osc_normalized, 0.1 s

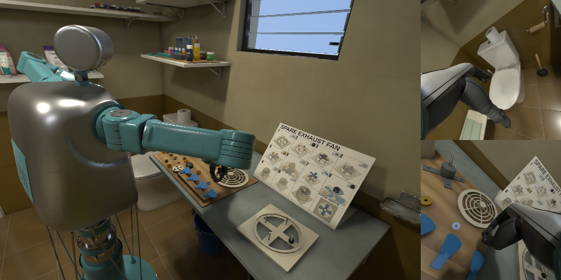R 430 -292 77, 1 1 -100, 97 -26 1, 4, tips 15 34 124, 16 60 125, 7 45 64. L 366 446 157, 0 0 -100, -91 -42 0, 96, tips 15 12 123, 21 -106 124, 4 -106 125. Base. Camera -194 -767 627, 69 59 -42, 66 -75 4

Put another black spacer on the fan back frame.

[-0.037, -0.167, -0.001, -0.001, 0.002, -0.046, 1.00, 0.000, 0.000, 0.000, 0.000, 0.000, 0.000, 0.000, 0.000, 0.000, 0.000, 0.000, 0.000, 0.000, 0.000, 0.000, -1.00, 0.000, 0.000, 0.000, 0.000, 0.000, 0.000, 0.000, 0.000, 0.000, 0.000, 0.000, 0.000]
